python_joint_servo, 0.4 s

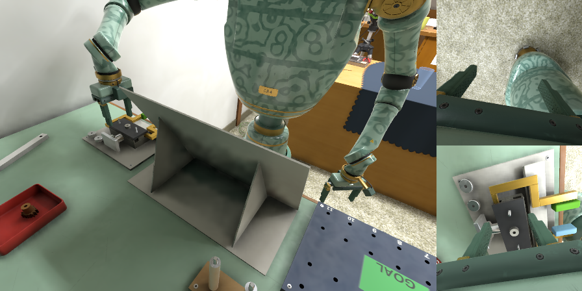R joints 36 74 -54 107 95 -87 -25, 371 -418 880, 1 0 -100, -99 15 -1, 65. L joints -33 25 -12 87 30 -52 57, 79 334 587, 0 0 -100, 51 -86 0, 110. Torso joints 382. Base. Camera 818 139 1277, -72 -32 -61, -44 90 4
right.servo_j([0.631, 1.300, -0.948, 1.872, 1.660, -1.514, -0.432])
right.gripper.move(0.065)
left.servo_j([-0.574, 0.432, -0.204, 1.512, 0.524, -0.908, 1.003])
left.gripper.move(0.110)
torso.move(0.382)
base.move(0.000, 0.000, 0.000)

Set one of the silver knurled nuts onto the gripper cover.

right.servo_j([0.698, 1.257, -0.907, 1.641, 1.752, -1.572, -0.627])
